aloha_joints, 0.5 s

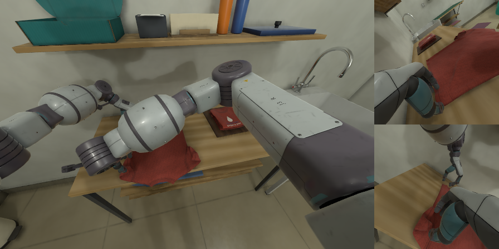R joints 117 11 -106 115 -133 89 -66, 585 170 78, 0 1 -100, 100 -6 0, 50, tips 21 23 153, 30 93 154, 6 93 155. L joints 105 27 -85 51 118 -72 -78, 893 140 55, 1 1 -100, 7 100 1, 39, tips 22 -28 153, 30 -88 154, 6 -87 154. Torso joints 433. Base. Camera 217 -23 593, 71 -20 -68, -27 -96 0
[1.837, 0.470, -1.489, 0.888, 2.053, -1.249, -1.366, 0.32, 0.022, -0.028, 0.153, 0.030, -0.088, 0.154, 0.006, -0.087, 0.154, 2.034, 0.184, -1.856, 2.009, -2.317, 1.560, -1.149, 0.42, 0.021, 0.023, 0.153, 0.030, 0.093, 0.154, 0.006, 0.093, 0.155, 0.433, 0.000, 0.000, 0.000]

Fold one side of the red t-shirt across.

[1.827, 0.466, -1.498, 0.866, 2.090, -1.237, -1.405, 0.33, 0.022, -0.029, 0.153, 0.030, -0.087, 0.155, 0.006, -0.088, 0.154, 2.015, 0.177, -1.876, 1.996, -2.343, 1.549, -1.140, 0.31, 0.022, 0.032, 0.153, 0.030, 0.087, 0.154, 0.006, 0.088, 0.155, 0.433, 0.000, 0.000, 0.000]
